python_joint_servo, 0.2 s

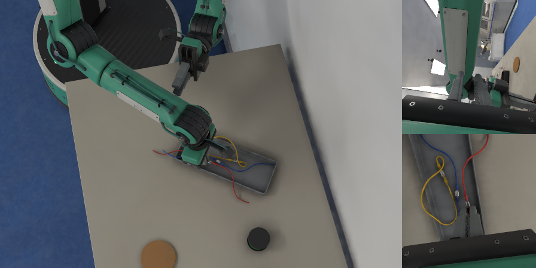R joints 32 26 -10 65 30 -85 168, 688 -437 40, 17 4 -98, 17 -99 -1, 4. L joints 55 -11 -98 53 50 32 92, 558 -366 202, 21 -96 19, 18 -15 -97, 19. Torso joints 819. Camera 947 -980 1703, -17 33 -93, 84 54 4
right.servo_j([0.557, 0.445, -0.174, 1.138, 0.516, -1.486, 2.932])
right.gripper.move(0.004)
left.servo_j([0.959, -0.186, -1.715, 0.931, 0.873, 0.555, 1.612])
left.gripper.move(0.019)
torso.move(0.819)

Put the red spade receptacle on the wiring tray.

right.servo_j([0.552, 0.424, -0.143, 1.125, 0.483, -1.482, 2.911])
right.gripper.move(0.000)
left.servo_j([0.958, -0.188, -1.716, 0.928, 0.873, 0.556, 1.613])
